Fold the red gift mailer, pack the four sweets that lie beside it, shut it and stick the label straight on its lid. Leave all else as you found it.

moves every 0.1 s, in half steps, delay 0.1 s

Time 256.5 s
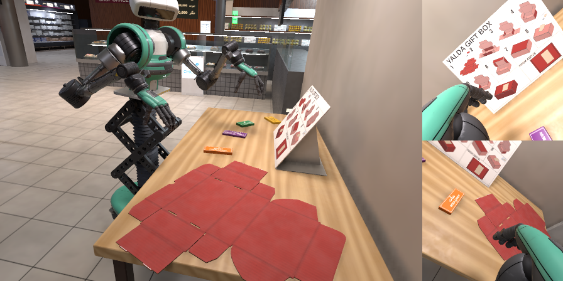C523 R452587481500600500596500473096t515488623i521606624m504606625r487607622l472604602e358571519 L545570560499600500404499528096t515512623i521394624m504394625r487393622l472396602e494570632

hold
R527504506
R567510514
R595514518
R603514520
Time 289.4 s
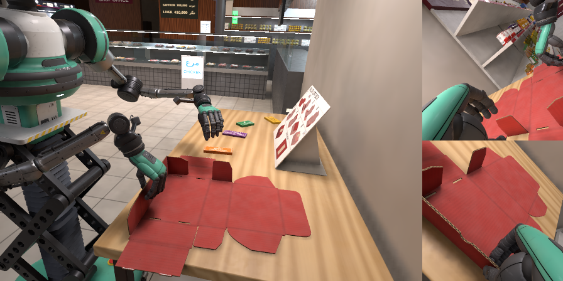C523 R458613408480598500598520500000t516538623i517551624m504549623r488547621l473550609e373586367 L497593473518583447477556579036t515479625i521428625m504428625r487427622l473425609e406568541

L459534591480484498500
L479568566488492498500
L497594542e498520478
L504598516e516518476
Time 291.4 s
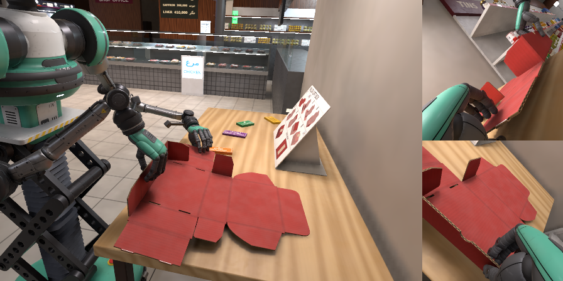C523 R459598408479598500598521499000t516539623i521553625m504551624r487549622l473550609e381585369 L490617483526574438473567569036t515479625i521428625m504428625r487427622l473425609e395576534

R492566500 L500500500500500500500
R494558500 L500494498500502500500
R496546500 L498468488500512500500
R498536500 L496438476500520500500
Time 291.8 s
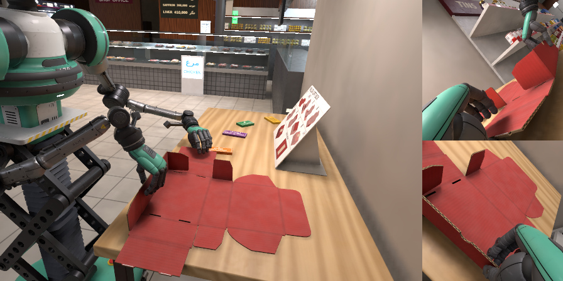C523 R458610408479598500598521499000t516539623i522552625m505551624r487548622l473550609e374586368 L490616482525574437473567569036t515479625i521428625m504428625r487427622l473425609e395577534

R498520500 L494426468500516500500e512480524
L495426460
Rt503527487i498486493r501497499 L493434450502500502500t500499499
L493440442
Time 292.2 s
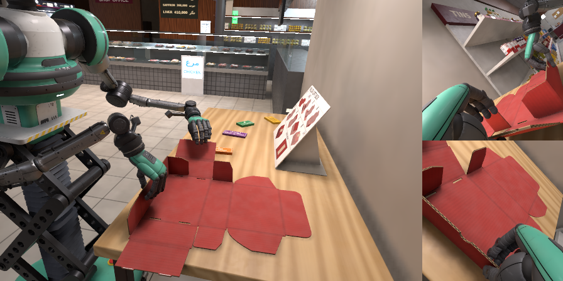C523 R458613408480598500598520499000t516538623i522552625m505550623r488547621l473550609e373586367 L489602476518574435481567571037t515480625i521428625m504428625r487427622l473425609e398573538

L493446436504500502500t500498499
L493450432506500502500
L491460428506500500500t500497500
L491470432506500502500
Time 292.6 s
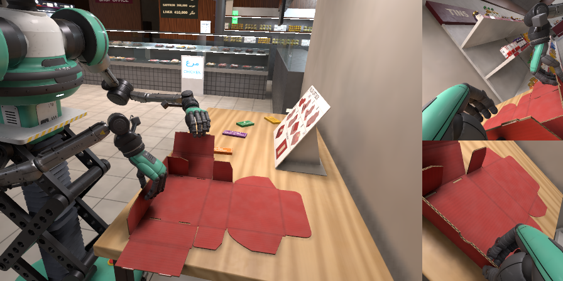C523 R458613408480598500598520499000t517538623i522551624m505550623r488547621l473550609e373586367 L487591463517577438479564574037t515480624i521428625m504428625r487427622l473425609e399571540

L500474476506500502500t501497500
R496514500500502500500 L506472526508500502500e510472528
R488510500500504486500 L509458542516500504500
R480506500498508472500 L504450528524496508500t501501500i500497500m500497500r500497500l500497500
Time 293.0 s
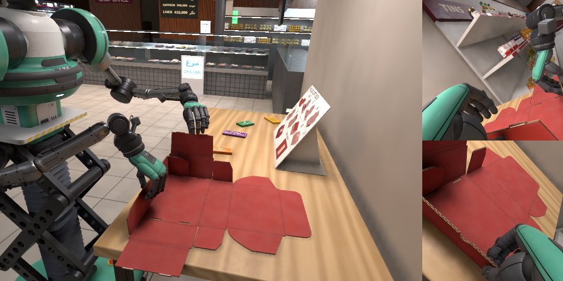C523 R458613408481598500598519499000t517538623i522551624m505549623r488547621l473550609e373586367 L486585458516580443479560577036t515479624i521428625m504428625r487427622l473425609e402568542

R474506500497510464500 L482478496528478514500t501502500
R474506500497510462500t501520492i498491496m500496498r500498499 L458512469526462516500t500503500
R478504502498508468500t500507498i499497499m500498500r500499499 L443528455522456514500e484480522
R484500500498506478500t500499500i500501500m500500499r500499500l500501500 L441530453522454512500e486520490
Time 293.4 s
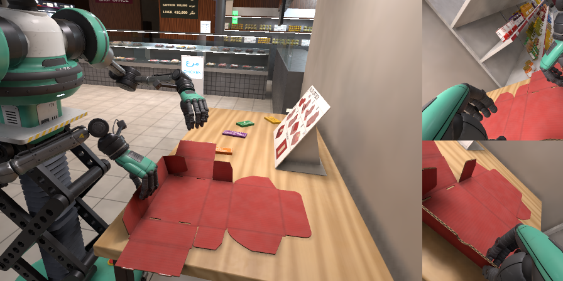C523 R455613408505600499600495493000t517538623i522551624m505550624r488548622l473550609e358585364 L482581459515591461463542583040t516480624i521425625m504425625r487424622l473423609e405557551

R484484502500504488500i501501500m500501500r501500500l500502500e476492490 L445530453522452514500
R484464502t500499500i501502500m500502500r500501500l500503500 L451526457520452514500
R486442500502500510500t500499499i501503500m500503500r500503500l500503500 L470516472514466508500
R492428498502494522500t498499500i499503501m499504501r500499500l500507500 L488506490
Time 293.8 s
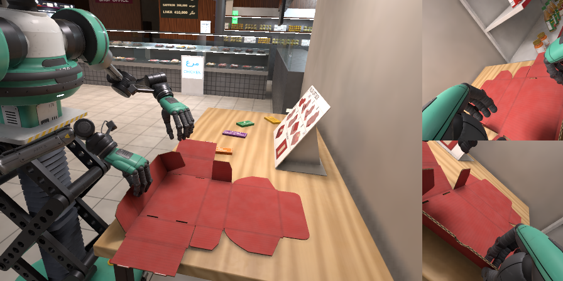C523 R451609409516599498598484491002t517535624i522553624m505551624r488549622l473551609e352583362 L471588450515597481433524571041t515481624i521425625m504425625r487424622l473422609e402566545

R508444484500472520500t499507499i498499500m500500501r500499499l499500500
R523472464498450512500t500516496i498493498m500498500r500504499l500504500
R529488450498438508500t499500501i500500501m500501501r500507500
R529488446500436506500t500498501i500502501 L498502496502498500500
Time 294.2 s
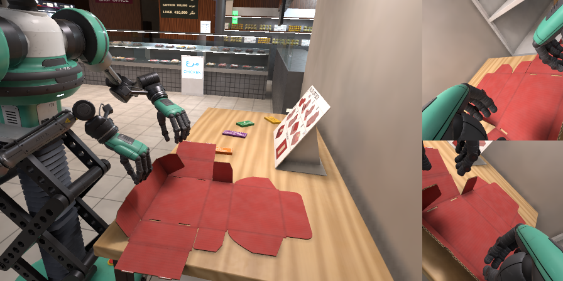C523 R452599405504600500600496509000t516541623i521552624m504553625r488550621l472555609e360583358 L469588449516598485429522567041t515481624i521425625m504425625r487424622l473422609e401569542

R521488446502438504500t500497502i500502501 L478518484502482502500
R507490448502438502500 L456536471502462504500
R473492450500438500500 L441544465502450504500
R441494453500436500500 L439542463502446504500
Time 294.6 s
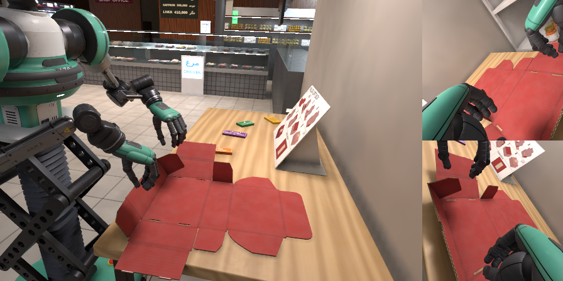C523 R456597394500600500585500552002t515538624i521555626m504555625r488556622l473558609e365574342 L465592446516598488420519557041t515481624i521425625m504425625r487424622l473422609e397575536

R425496455502436500500e449440443 L437544463502446504500
R427496457502440500500e451446457 L441542463502448504500
R452496473502460500500e470464474 L462528477502466502500
R482498490
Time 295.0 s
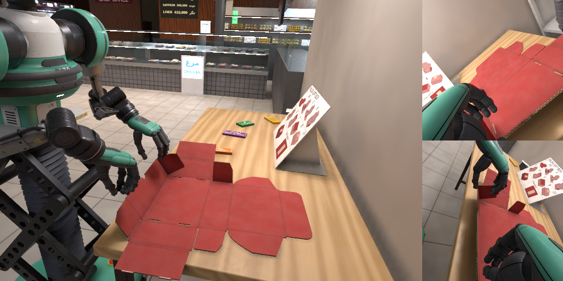C523 R442596385501600500553500585002t515538625i521555626m504555625r488556622l473558609e356562330 L452601438516599495404516522041t515481624i521425625m504425625r487424622l473422609e383585518

L498504500
hold
hold
hold
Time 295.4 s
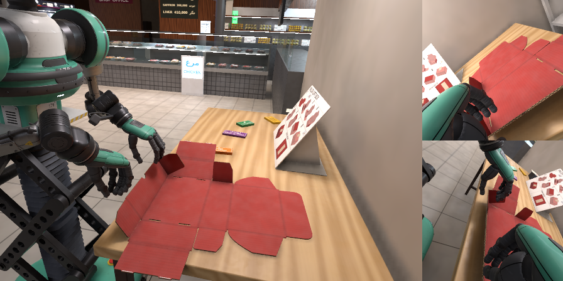C523 R440596384500600500547499588002t515538625i521555626m504555625r488556622l473558609e355560328 L450603438516599497403516517041t515481624i521425625m504425625r487424622l473422609e381586516

R496500498 L498498498
R496500498 L498498498
hold
hold
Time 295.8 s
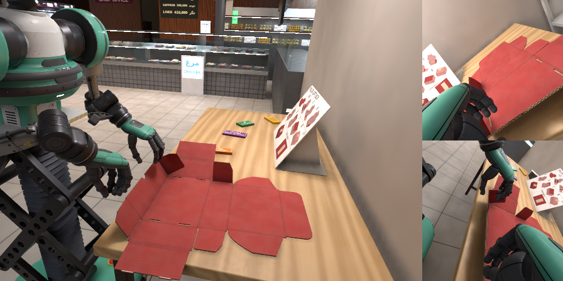C523 R439596383500600500548499588002t515538625i521555626m504555625r488556622l473558609e354560328 L450603437516599497403516517041t515481624i521425625m504425625r487424622l473422609e381586515

L508524494500500498500
L518548488t500497500i500502500m500503500r500503500l500503500
L520548490t500492500i500508500m500508500r500509500l500508500
R500500500 L518534494t500488500i500511500m500512500r500512500l500512500
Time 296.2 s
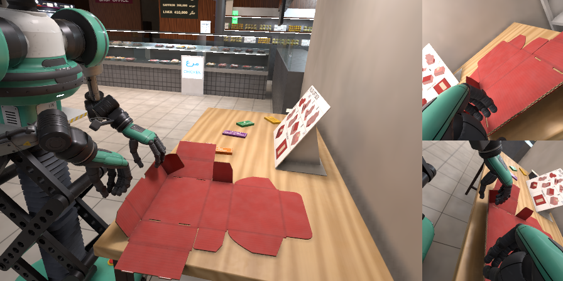C523 R439596383500600500547500588002t515538625i521555626m504555625r488556622l473558609e354560328 L452608436517599497403517517040t515480624i521425625m504425625r487425622l473423609e381586515

L514526498t500489500i500511500m500512500r500512500l500512500
L514524500500502502500t500497500i500505500m500505500r500506500l500505500
L510514500t500498500i500505500m500505500r500506500l500505500
L504506500t500498500i500505500m500505500r500506500l500505500
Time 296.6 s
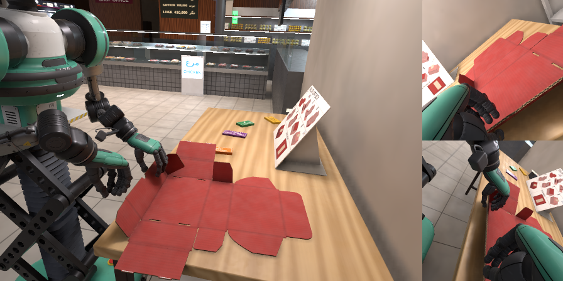C523 R439596383500600500548500588002t515538625i521555626m504555625r488556622l473558609e354560328 L455614435516599497403516518016t515469624i521438625m504438625r487438622l473436609e382586515

Lt500497500m500505500r500506500l500505500
Lt500496500i500505500m500505500r500506500l500505500
Lt500496500i500505500m500505500r500505500l500505500
Lt499496500i500505500m500505500l500505500
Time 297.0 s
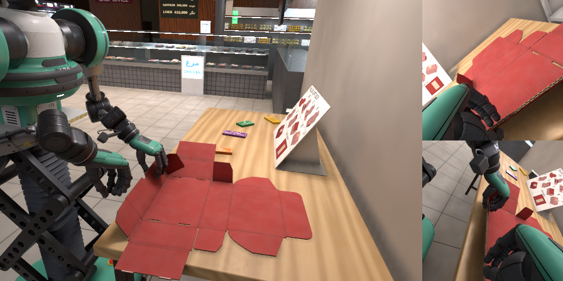C523 R439596383500600500548500588002t515538625i521555626m504555625r488556622l473558609e354560328 L456615435516599497403516518008t516466624i521443625m504444626r487445622l472442609e383586515

Li500505500m500504500
Lt501489496i500505498m500503498r500503499l500504500
Lt503477490i499511494m500506496
L500500500500500502500t504469485i499515492m501508495r501505498
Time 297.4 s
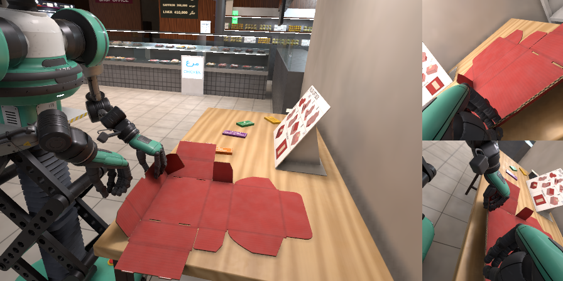C523 R439596383500600500548500588002t515538625i521555626m504555625r488556622l473558609e354560328 L456615435516599497403516518002t515464624i521447626m504447626r487449622l472447609e383586515

L508498500502502516500t504472486r501506498
L518498498506506532500i499516493m501509495l500501500
L522500496509510540500t503473487
L522502496509510542500t502472487m500508496
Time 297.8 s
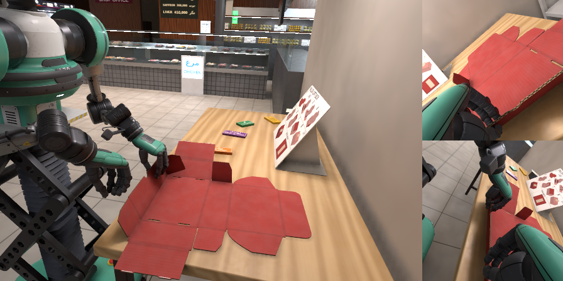C523 R439596383500600500548500588002t515538625i521555626m504555625r488556622l473558609e354560328 L457615435505600499402505520000t517461623i525448625m505448625r487450622l472449609e387587511

L516510496509508534500t500471486m500506497
L508514496506506522500i491516492
L502516498502504512500e518498496
R500500500
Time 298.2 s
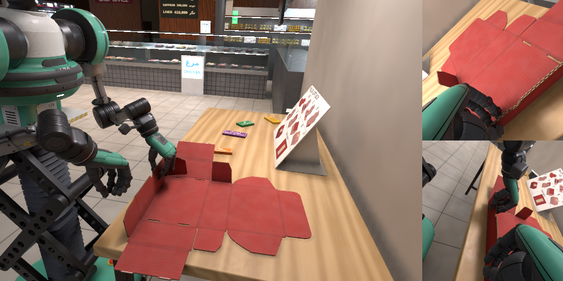C523 R439596383500600500547500588002t515538625i521555626m504555625r488556622l473558609e354560328 L460614434483598504405482526000t518462623i526449625m505450624r488453621l472450609e396587504

hold
hold
R502542498
R504578496500498500500
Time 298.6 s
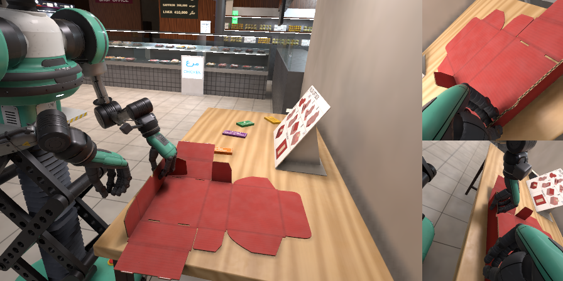C523 R439596383500600500548499588002t515538625i521555626m504555625r488556622l473558609e354560328 L460614434481598504406481527000t516462623i523448625m505450624r488453621l472450609e397587504

R508574488
R518544480
R536518473 Lt503471486m500505498r501503499
R550504471
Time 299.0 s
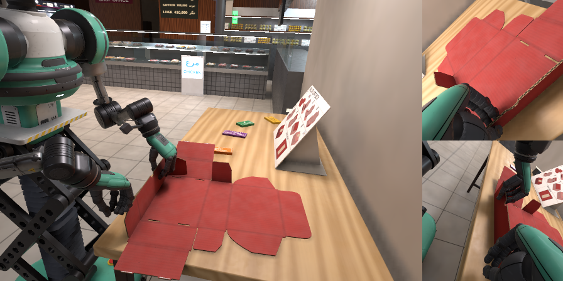C523 R441610381500600501547499588002t515538625i521555626m504555625r488556622l473557609e353562331 L460614434481598504406481527000t516462623i523448625m505450624r488453621l472450609e397587504

R560498477
R564496491
R564496509r499501500
R560496523
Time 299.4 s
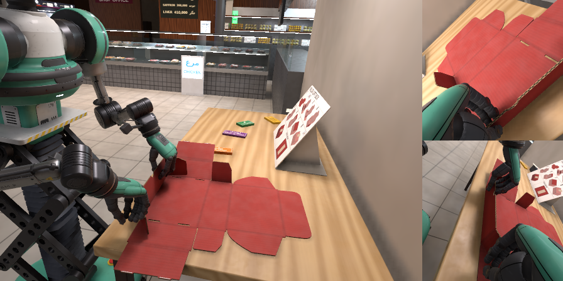C523 R452610376500600501547499588001t515538625i521555626m504555625r488555622l473558609e363566332 L460614434481598504406481527000t516462623i523448625m505450624r488453621l472450609e397587504

R555498535
R547498545
R533498555m500502500 L496514504502500502500
R519498562
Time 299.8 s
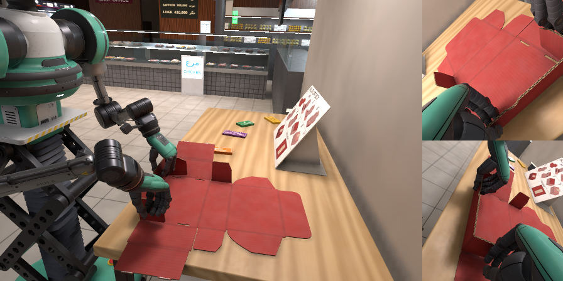C523 R463609383500600500547500588001t515538625i521555626m504554625r487556622l473558609e375570337 L460614434481598504406481527000t516462623i523448625m505450624r488453621l472450609e397587504

R503500562500500500500
R489500560i501502500m500499500
R475500550m500499500
R469502540
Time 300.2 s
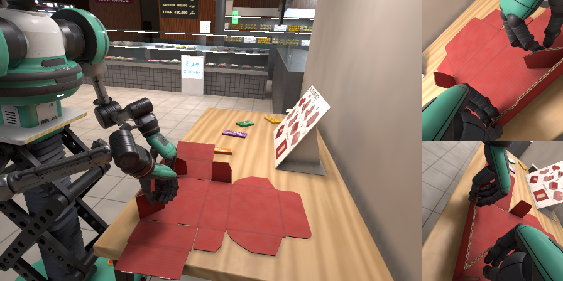C523 R465609396500600500547500588002t515538625i521554625m504556625r487556622l473558609e380573342 L460614434481598504406481527000t516462623i523448625m505450624r488453621l472450609e397587504

R470502528e478510508
R476498518t500497500i500504500m500503500r500502500l500502500
R498480506t500492500i500510500m500508500r500508500l500507500
R520460490t500486500i500518500m500512500r501508500l498513500 Lm500504498r501504498
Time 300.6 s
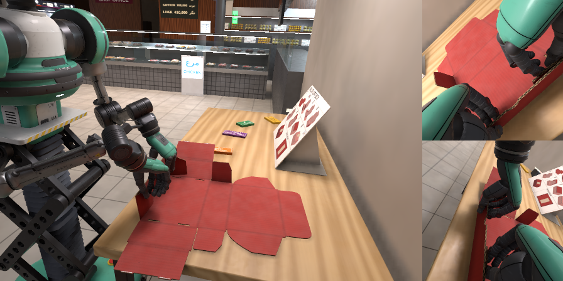C523 R459609402500600500547500588003t515538625i521556625m504556625r487556621l473559609e376575344 L460614434481598504406481527000t516462623i523448625m505450624r488453621l472450609e397587504

R535436465t500483500i500522498m500515500r501511500l500512501 L500514502
R545424443i499516498m500512500r500510500l500511500
R555436429508502496500i500504500r500510500l501508500
R565460423518504490500i500497502m500503500r500507500
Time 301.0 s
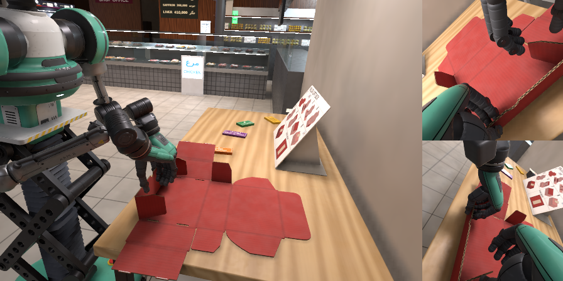C523 R465597396500600500547500588039t515521625i521579624m504572625r488569622l472573610e382571341 L460614434481598504406481527000t516462623i523448625m504450624r488453621l472450609e397587504

R575486417528506484500
R581504415534506481500i500497501
R585514413536506479500
R585518417536508477500i500499500 Li497517491m500504499
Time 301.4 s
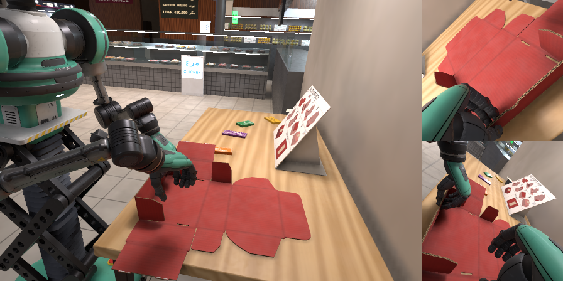C523 R480592380511598519549479585042t515518625i521576626m504575625r488576622l473578610e385569340 L460614434481598504406481527000t516462623i523448625m504450624r488453621l472450609e397587504

R581526423534510477500
R577538437532512480500
R563568465528514480500 Li499515493
R550594493524516482500
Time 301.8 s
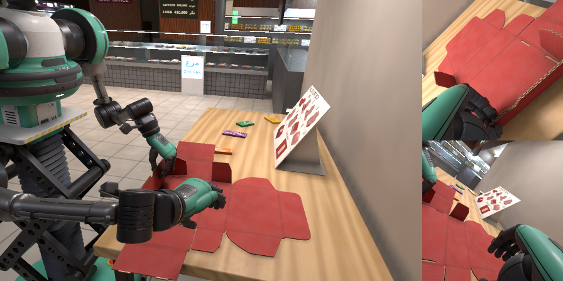C523 R498597364527587542548450572042t515518625i521575626m504575625r488576622l473578610e396569346 L460614434481598505406481527000t516462623i520449624m504450624r488453621l472450609e397587504

R528598510514512490500
R510582510 Li497517492r500503498
R502548504 L498514502
R500518502
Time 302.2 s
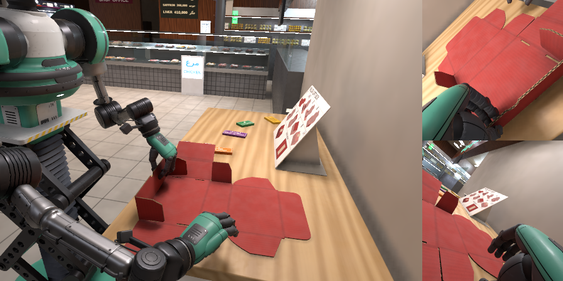C523 R505615364538578550548438562042t515518625i521575626m504575625r488576622l473578610e406568354 L460614434481598505406481527000t517462623i523449624m504450624r488453621l472450609e397587504

hold
hold
hold
hold
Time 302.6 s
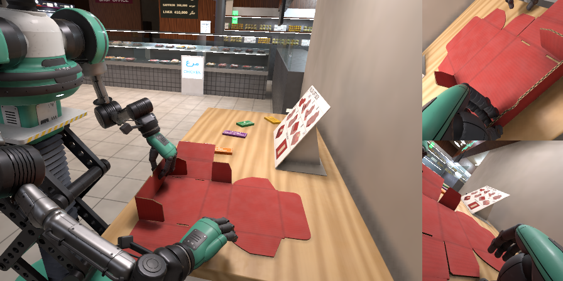C523 R505617364538579549548438562042t515518625i521575626m504575625r488576622l473578610e406568354 L460614434481598505406481527000t517462623i523449625m504450624r488453621l472450609e397587504

R504500500
hold
hold
R502502500
hold
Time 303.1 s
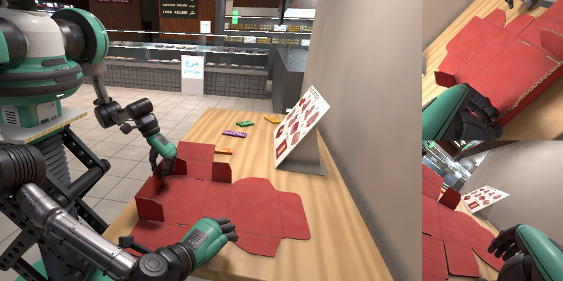C523 R505617364538579549548438562042t515518625i521575626m504575625r488576622l473578610e407567354 L460614434481598505406481527000t517462623i523449625m504450624r488453621l472450609e397587504

hold
R498506504500502500500 L500490502i497518491m500503499
R494510506 L500464502
R494506504500502500500 L504444500e536492499
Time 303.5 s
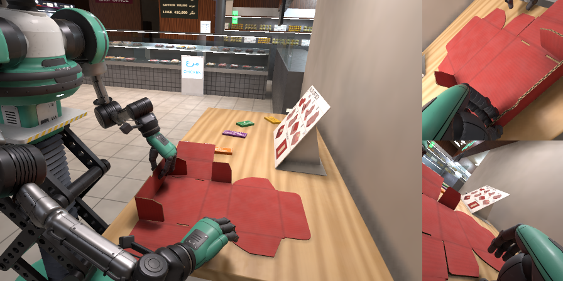C523 R505618364538579549549438562041t515518625i521575626m504575625r488576622l473578610e406568355 L460614434481598505406480527000t517462623i522448625m504450625r488452621l472450609e398587504

L504440500i500516492m501504498r501504498e546488503
Rt501497500 L504440500e540490493
R500504504 L504444500i501514494
R502504518t501496500 L502464500
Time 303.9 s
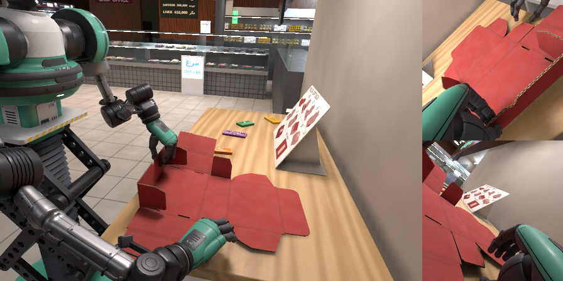C523 R505618365539579548549438562039t514521624i521575626m504575625r488576622l473578610e405569355 L460602434481598505406480527000t516461623i517449624m505449625r488453621l472450609e405585503

R505504534
R505502542t501496501 L500498500
R505504542t501496501 L502504500
R502504526t502495501 L500524500
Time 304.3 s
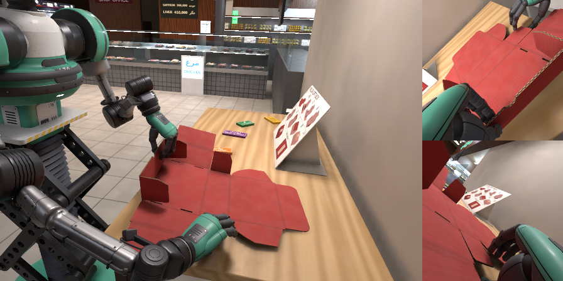C523 R505618370538579548549438562040t514520624i521575626m504575625r488576622l473578610e403571357 L461597434481598505406480527000t516461623i517448625m505449625r488453621l472450609e407585502

R500504512 L498548500
R500498506 L496560500
R500492506 L496560500t502472486i503515493m500505497r500502499
R500488506 L496550502
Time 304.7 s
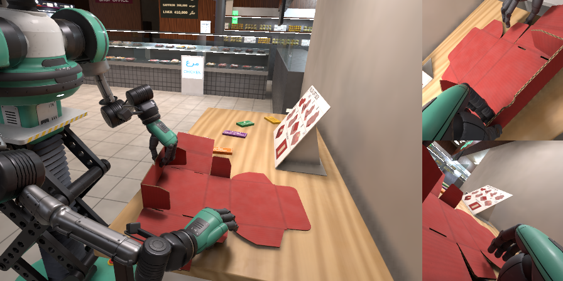C523 R506617374538579548549438562042t515518624i521575626m504575625r488576622l473578610e403572358 L460605434481598505406480527000t516461623i517448625m505449625r488453621l472450609e404586504

R500486504 L498538502
R500488504t501501500 L498530500i501517492
R500492502500498500500t500501500i500498500m500498500r500497500l500499500 L498524500
R504482508496494504500t500509499i500495499r500493500l500493500 L498518502
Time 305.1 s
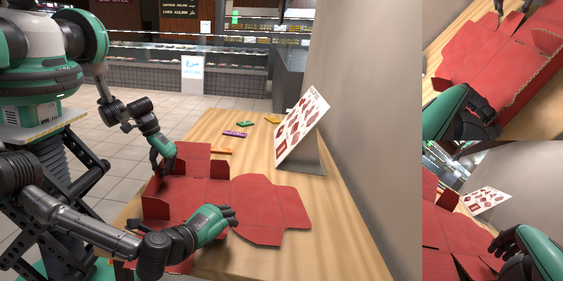C523 R506615375538579548549438562046t516514625i521575626m504575625r488576622l473578610e402573358 L460614434481598505406480527000t516461623i519448625m505449624r487453620l472450609e400586506

R508470520490488508500t501520496i500490498m500496499
R511462538486482508500t502529493i499487497m500494498 L498516502
R511466552486480508500t501520495i499491498m500496499
R513480562486482508500t499489503i500508502m500502501r500504500l500504500 Lt503472486i502515493m500506497
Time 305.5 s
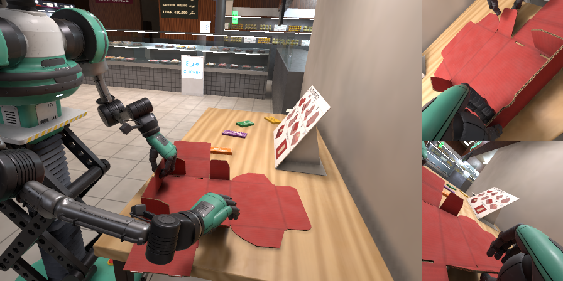C523 R507610379531583546546444569021t516531622i521565624m504570624r488569622l473571610e404571357 L460614434482598505406481527000t516461623i518448624m505450624r488454620l472450609e400586506

R513496566486482510500t498478505
R511514566486480508500t498478504
R511526560486482506500t500487501
R509536548486484506500
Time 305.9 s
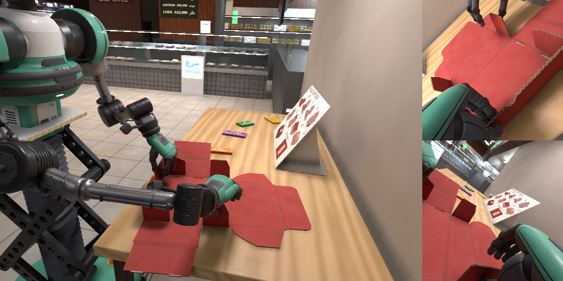C523 R508609392520589540539455580039t514518625i521572626m504572625r488573622l473575610e411567361 L460614434482598505405481526000t517461623i521448624m504451624r488454620l472450609e400586506

R507540536488486506500t501499500
R504538526492488504500t501503500
R502526516494490502500t501505500
R502492502t501506500
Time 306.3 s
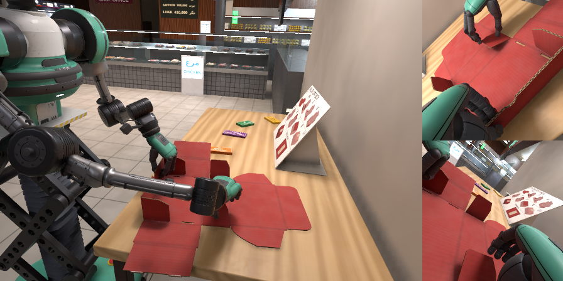C523 R509616400512593534532464588045t514512625i521572626m504572625r488573622l473575610e419562367 L460614434482598505405481526000t517462623i521449624m504451624r488454620l472450609e400586506

R500458486498500500500t501508499
R495426460t501507499
R487410440
R477414426504502500500t500502500
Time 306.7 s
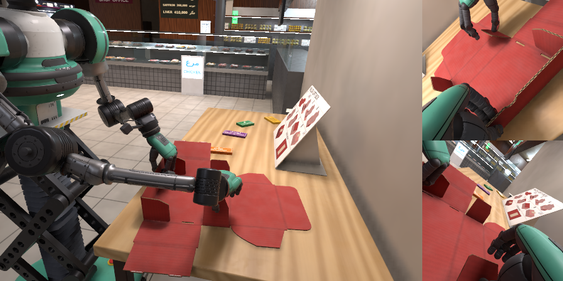C523 R509609397511594532530466589038t516520624i521572626m504572625r488573622l473575610e418562364 L460614434481598504405481526000t518462623i521449624m504451623r488454620l472450609e400586506

R467426421508506498500t499500500e457506439
R445456415514512494500e425528435
R423482409520520490500e393546444
R411498405524522490500e379548456
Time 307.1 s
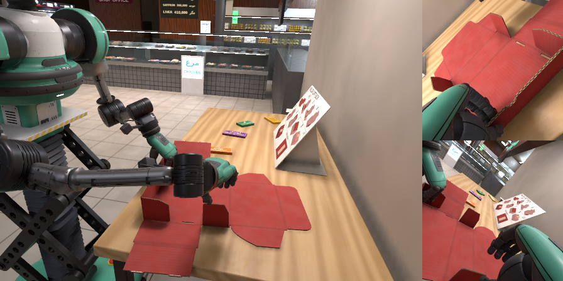C523 R501593381516592536533461586036t515521624i521573626m504572625r488573622l473575610e407565351 L460614434481598504405481527000t518462623i521449624m504451623r488454620l472450609e400586506

R411496405526524490500e381536468
R411500407526524490500
R415502407524524488500
R423516413520520490500
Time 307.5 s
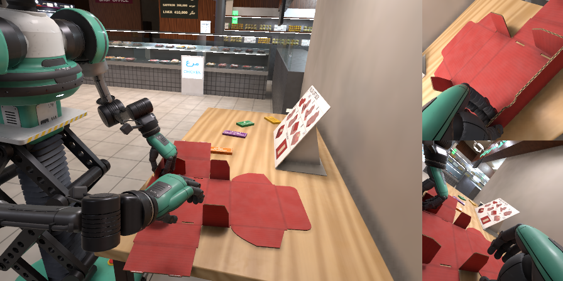C523 R483592362531583547542444571036t515521624i521573626m504572625r488573622l473575610e381574344 L460615434481598505405481526000t518462623i521449624m504451623r488454620l472450609e400586506

R435534423516516492500
R461568443512510496500
R485594462
R500598484
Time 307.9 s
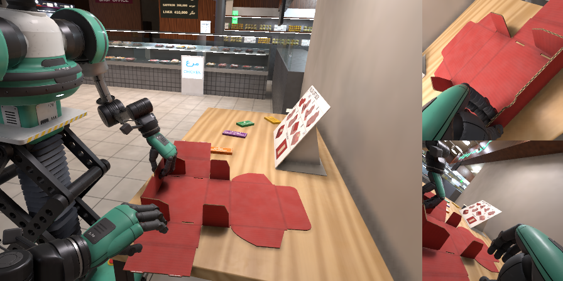C523 R469599347542574552546433558036t515521624i521573626m504572625r488573622l473575610e369576345 L460614434482598505405481526000t518462623i521449624m504451623r488454620l472450609e400586506

R502582500
R502548504
R500518502
R500504500
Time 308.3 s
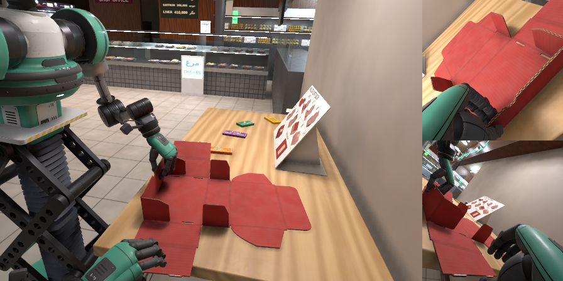C523 R469615345542574553546432558036t515521624i521573626m504572625r488573622l473575610e373577347 L460615434482598505405481526000t518462623i521449624m504451623r488454620l472450609e400586506

hold
R506500500 L498510500
R530502508500492500500 L498482500
R550504515500484500500 L502448500
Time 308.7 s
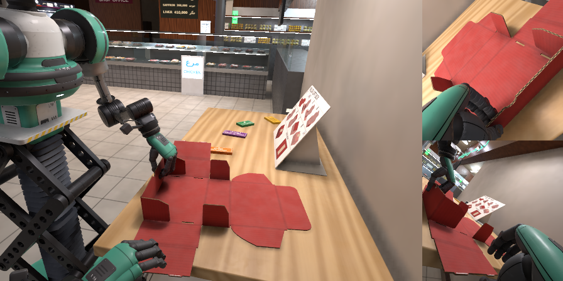C523 R469615345542574553546433558036t515521624i521573626m504572625r488573622l473575610e374577347 L460614434481598505405481526000t518462623i521449624m504451624r488454620l472450609e400586506

R540502511500486500500 L506424498
R514500508 L506422500
R500500518 L500450500
R499498532 L498480500
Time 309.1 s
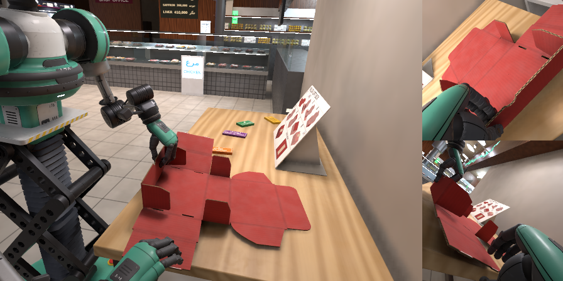C523 R477616348537574556541433561036t515521624i521573626m504572625r488573622l473575610e385575346 L461602434481598505406480526000t518461623i521448624m504451624r488454620l472450609e405586503

R501500538
R503500536 L500504500
R502500524 L498532500
L496558500
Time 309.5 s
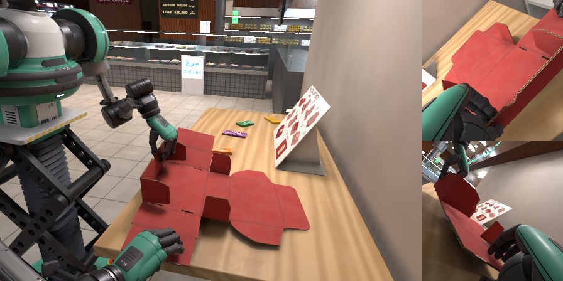C523 R477616355537574556541433562036t515521624i521573626m504572625r488573622l473575610e381577350 L461599434481598505406480527000t518461623i521448624m504451624r488454620l472450609e406586502

L496566500
R500494502500498500500 L496558500
R500468512500488500500 L498546502
R500438524500480500500 L498534502
